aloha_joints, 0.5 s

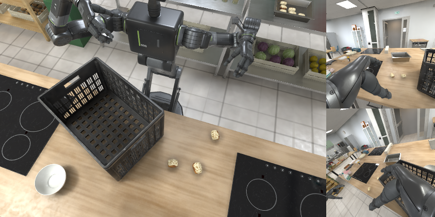R joints 104 33 -31 102 100 -90 92, 321 -45 594, -22 83 -52, 97 22 -5, 96, tips 15 -12 123, 21 106 124, 4 106 125, -13 107 122, -28 104 102. L joints 123 133 -61 132 -71 76 -140, 194 450 385, 56 -37 -74, -80 -49 -36, 92, tips 15 6 125, 23 -101 126, 6 -102 125, -10 -40 66, -21 -39 59. Torso joints 382. Camera 892 339 1134, -46 -14 -87, -31 95 1
[2.146, 2.330, -1.070, 2.301, -1.241, 1.327, -2.448, 0.96, 0.015, 0.006, 0.125, 0.023, -0.101, 0.126, 0.006, -0.102, 0.125, -0.010, -0.040, 0.066, -0.021, -0.039, 0.059, 1.811, 0.569, -0.537, 1.779, 1.753, -1.564, 1.610, 1.00, 0.015, -0.012, 0.123, 0.021, 0.106, 0.124, 0.004, 0.106, 0.125, -0.013, 0.107, 0.122, -0.028, 0.104, 0.102, 0.382]

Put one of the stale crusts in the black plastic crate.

[2.116, 2.418, -1.505, 2.348, -1.530, 1.115, -2.650, 0.87, 0.015, 0.002, 0.125, 0.024, -0.096, 0.126, 0.006, -0.096, 0.125, -0.011, -0.040, 0.066, -0.021, -0.039, 0.060, 1.811, 0.568, -0.537, 1.779, 1.753, -1.564, 1.610, 1.00, 0.015, -0.012, 0.123, 0.021, 0.106, 0.124, 0.004, 0.106, 0.125, -0.013, 0.107, 0.122, -0.028, 0.104, 0.102, 0.382]
